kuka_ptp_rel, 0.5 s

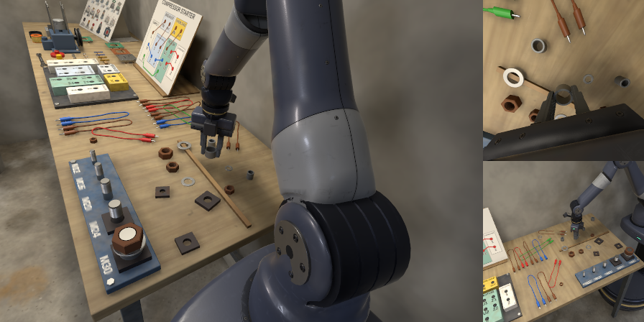R joints 20 46 88 0 45 30, 499 -161 49, 1 -1 -100, -77 -64 -1, 32. Torso joints 550. Base. Camera 14 225 483, 55 -59 -59, -65 -75 15

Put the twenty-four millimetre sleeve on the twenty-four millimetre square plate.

PTP_REL {A1 -13.90, A2 -9.25, A3 11.29, A4 0.23, A5 -2.05, A6 -1.22}
GRIP(0.0)
